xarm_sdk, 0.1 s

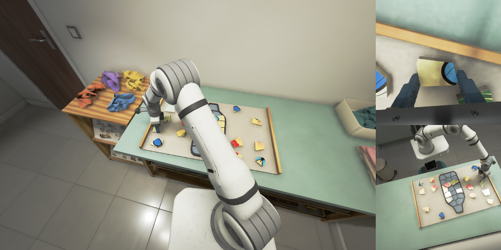R 526 382 29, -1 0 -100, 98 22 -1, 58. Base. Camera -1 157 739, 62 5 -79, 9 -100 0
arm.set_servo_cartesian([526.2, 382.2, 28.6, -179.7, -0.3, 102.6])
arm.set_gripper_position(445)
base.move(0.0, 0.0, 0.0)

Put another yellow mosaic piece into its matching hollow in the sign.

arm.set_servo_cartesian([526.4, 381.7, 40.3, -179.7, -0.3, 102.6])
arm.set_gripper_position(318)
